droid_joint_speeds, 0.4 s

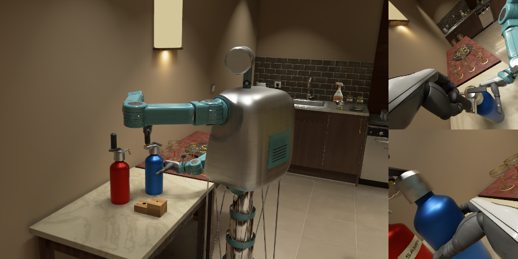R joints 38 -1 -91 65 125 47 9, 456 171 984, 39 89 -24, 92 -40 0, 91, tips 16 -7 124, 22 100 126, 5 98 126. L joints 91 63 -87 107 101 -55 -15, 458 221 1200, 0 -4 -100, -56 83 -4, 20, tips 15 -29 124, 24 -65 125, 6 -64 125. Torso joints 476. Base. Camera -866 1311 1668, 65 -71 -25, -73 -68 3

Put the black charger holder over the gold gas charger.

[0.00, -0.01, 0.00, -0.01, 0.00, 0.00, 0.00, 0.21, 0.000, 0.000, 0.000, 0.000, 0.000, 0.000, 0.000, 0.000, 0.000, -0.03, 0.01, -0.01, 0.00, -0.02, 0.03, -0.02, 0.95, 0.000, 0.000, 0.000, 0.000, 0.000, 0.000, 0.000, 0.000, 0.000, 0.000, 0.000, 0.000, 0.000]
